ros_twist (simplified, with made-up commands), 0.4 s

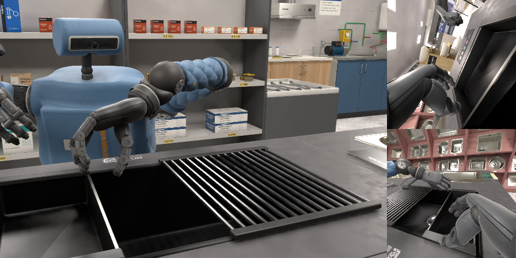R 624 13 329, -26 59 -76, 91 42 2, 62, tips 17 7 124, 27 86 124, 6 86 124, -16 86 121. L 780 222 297, 59 -1 -81, -30 93 -23, 42, tips 17 -17 123, 26 -76 125, 6 -76 125, -15 -76 121. Camera 1423 415 533, -97 -4 -25, -5 100 1

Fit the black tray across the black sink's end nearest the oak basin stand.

finished: true
